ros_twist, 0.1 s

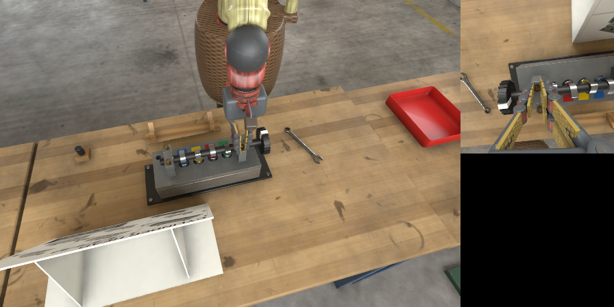R 597 76 146, 2 0 -100, 30 -95 1, 12. Base. Camera 1026 107 705, -57 -8 -82, -14 99 -1

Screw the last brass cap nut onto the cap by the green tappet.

twist: {linear: {x: 0.000, y: 0.000, z: 0.000}, angular: {x: 0.06, y: 0.06, z: 0.05}}
gripper: {position: 0.022}
cmd_vel: {linear: {x: 0.000, y: 0.000}, angular: {z: 0.00}}
